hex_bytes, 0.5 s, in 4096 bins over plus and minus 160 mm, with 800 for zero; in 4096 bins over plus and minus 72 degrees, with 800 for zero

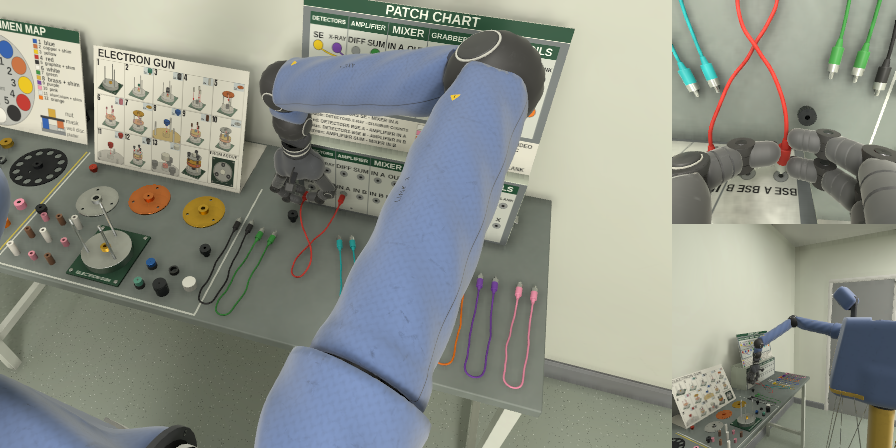R -74 923 887, 5 99 16, -96 0 27, 5, tips 0 -15 159, 15 13 160, -15 13 161. Base. Camera 1843, 0 75 66, 100 0 0

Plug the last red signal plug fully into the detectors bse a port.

7E78048567FA7EF7E8FFF800800800800800800800800800800800800
